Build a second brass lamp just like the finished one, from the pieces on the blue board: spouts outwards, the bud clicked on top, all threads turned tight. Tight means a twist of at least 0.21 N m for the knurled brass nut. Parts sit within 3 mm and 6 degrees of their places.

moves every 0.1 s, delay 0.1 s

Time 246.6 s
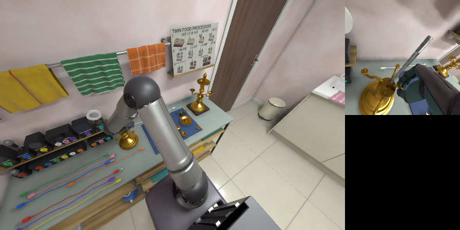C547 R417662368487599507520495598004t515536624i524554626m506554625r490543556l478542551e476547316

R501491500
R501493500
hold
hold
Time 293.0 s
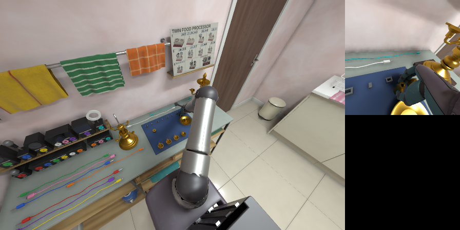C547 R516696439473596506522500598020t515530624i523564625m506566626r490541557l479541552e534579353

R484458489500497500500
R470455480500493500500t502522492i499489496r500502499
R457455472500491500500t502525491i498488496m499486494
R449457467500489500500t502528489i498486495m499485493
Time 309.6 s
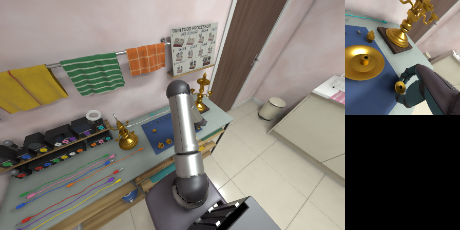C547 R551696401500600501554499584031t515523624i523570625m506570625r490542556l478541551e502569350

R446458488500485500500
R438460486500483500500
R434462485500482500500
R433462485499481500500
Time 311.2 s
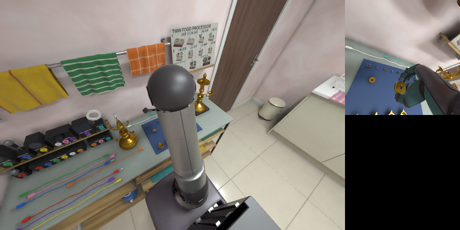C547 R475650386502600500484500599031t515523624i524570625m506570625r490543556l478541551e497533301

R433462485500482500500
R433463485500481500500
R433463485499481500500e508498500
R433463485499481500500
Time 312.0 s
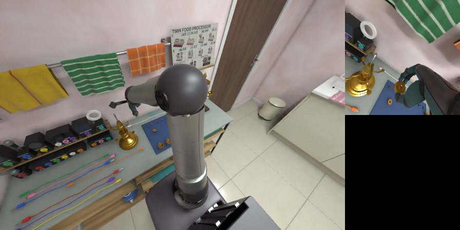C547 R434628377502600500448501585031t515523624i524570625m506570625r490543556l478541551e501531298

R443470487500484501500
R455480490500487500500
R471490493500491500500
R485496496
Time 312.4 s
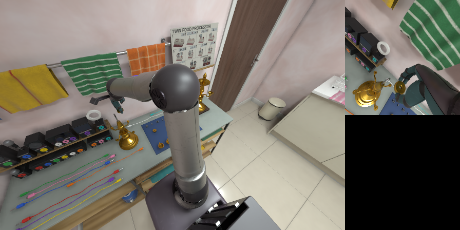C547 R415618373502600501433501575031t515523624i524570625m506570625r490543556l478541551e498533301

hold
hold
hold
hold
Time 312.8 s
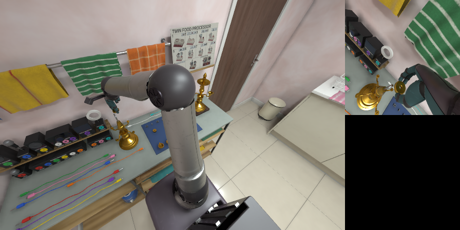C547 R411618372502600501430501572031t515523624i524570625m506570625r490543556l478541551e497534302

hold
hold
R503499500
hold
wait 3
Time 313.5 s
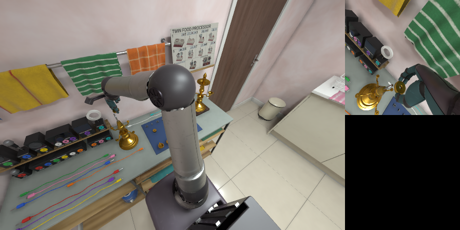C547 R411618372502600501430501572031t515523624i524570625m506570625r490543556l478541551e497534302

R496499495i499494499
R491500490
R490503489
R492506491
hold
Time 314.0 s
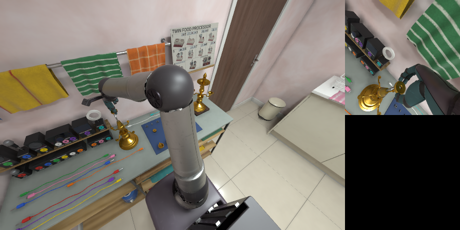C547 R409618369502600501430501572031t515523624i524570626m506570625r490543556l478541551e496534302

hold
R501501499
hold
hold
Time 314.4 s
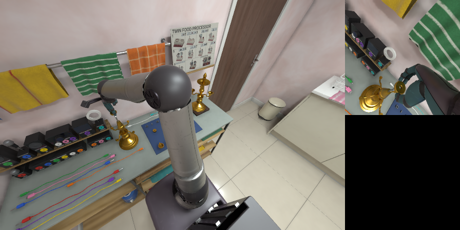C547 R408620369502600501430501572031t515523624i524570626m506570625r490543556l478541551e495534302

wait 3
R501501499
R501503499
R501506499
R502506499
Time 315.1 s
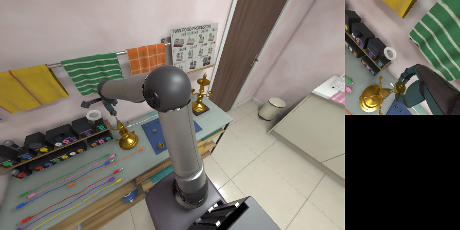C547 R408620369502600501430501572031t515523624i524570626m506570625r490543556l478541551e494534302

R502505499
hold
hold
Rt501510498i499494498m500496500
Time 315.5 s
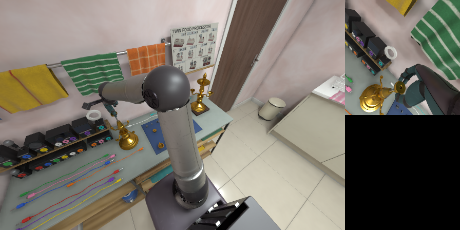C547 R408622368502600501430501572031t515523624i524570626m506570625r490543556l478541551e494534303

R501499500
hold
R501501500
R502510500
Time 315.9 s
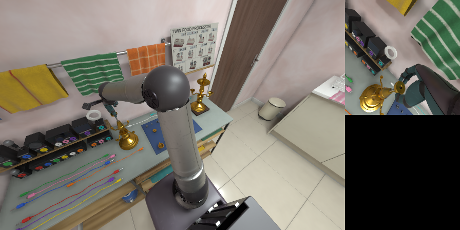C547 R408622368502600501430501572031t515523624i524569625m506570626r490543556l478541551e494534303

R502522499499500501500
R502535499
R502540500
R502537500500500501500
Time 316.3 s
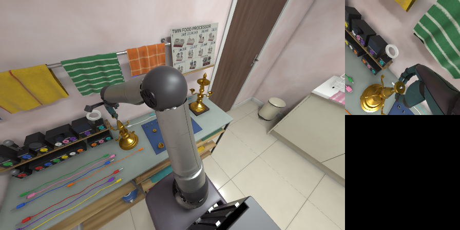C547 R408627369502600500430501572031t515523624i524569625m506570626r490543556l478541551e492535304

R502528500
R502516499
hold
hold
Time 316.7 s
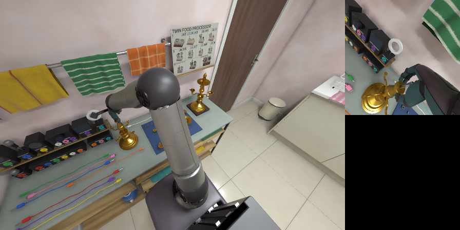C547 R408638368501600500430501572031t515523624i524570625m506570626r490543556l478541551e489537307

hold
hold
R501500500t501505499i499497499m500498499
Rt500499500i500499500m500499500
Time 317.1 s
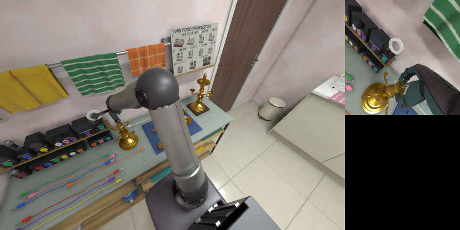C547 R408638368501600500430501572031t515523624i524570625m506570626r490543556l478541551e488537307

Rt500498500i500502500m500502500
Rt500496500i500504500m500505500
Rt500493500i500509500m500510500r500499502l500499501
Rm500507500r500496504l501498505
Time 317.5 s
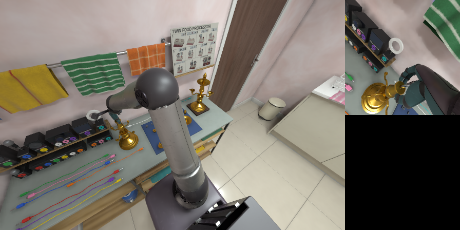C547 R408638369501600500430501572036t515521625i524572625m506572626r490543556l478541551e488537307

Rt500496500i500504501r500499505l500499504
Rt500499500r500499503l500499503
Rr500501504l500499504
Rl501499504
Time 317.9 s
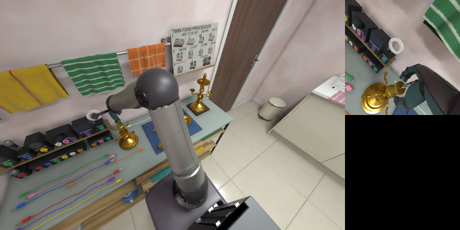C547 R408638369501600500430501572049t515515625i524579626m506579626r490541560l478540555e488537307

Rr500501503l501500504
Rr500500502
hold
Rr500499501
Rr500499501
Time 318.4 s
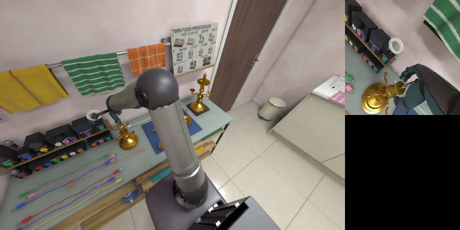C547 R408638369501600500430501572049t515515625i524578626m506579626r490541565l479539560e488537307

R505496502t500497500i500503500m500503500
R510491507
R520489513500499500500t500498500r500500501
R532491517500497500500
R543503514500494501500
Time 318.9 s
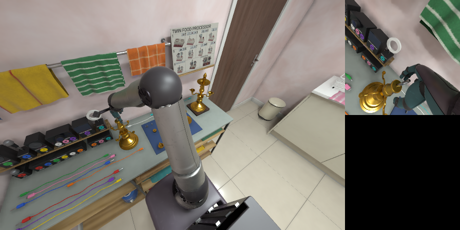C547 R411636371501600500430501571054t515513625i524581626m506582626r490540566l479539560e490537307

R550520503500491501500
R552534493500488501500
R553543485500485501500
R553546482500484501500
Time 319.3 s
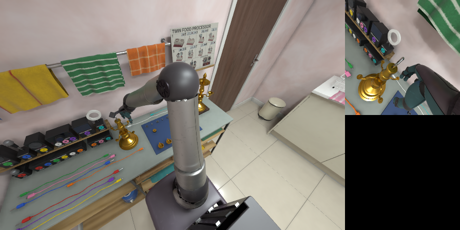C547 R425642372500600500423500564054t515513625i524581626m506582626r490540566l479539560e500536311

R553547481500484501500
R552546481501484501500
R552546481501485501500
R552546481501485501500
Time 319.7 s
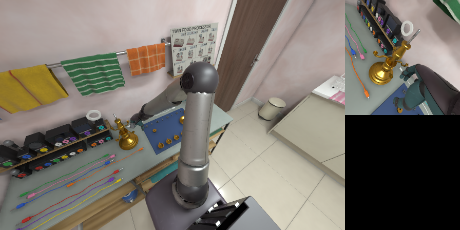C547 R441657367500600500414500550054t515513625i524581626m506582626r490540566l479539560e515540322

R552546481500485501500
R552547481500484501500
R551547481500484502500
R550547481500484502500
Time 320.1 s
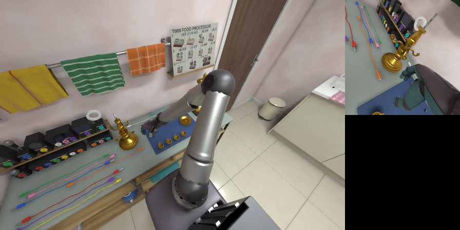C547 R457672362499600501407499536054t515513625i524581626m506582626r490540566l479539560e533550332

R547546482500485501500
R539542484500488501500
R528536488500491500500
R518527492
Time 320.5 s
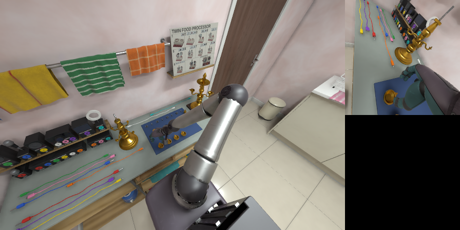C547 R470686357497600501402497521054t515513625i524581626m506582626r490540566l479539560e553567338

R509516495
R504508497500499500500
hold
hold
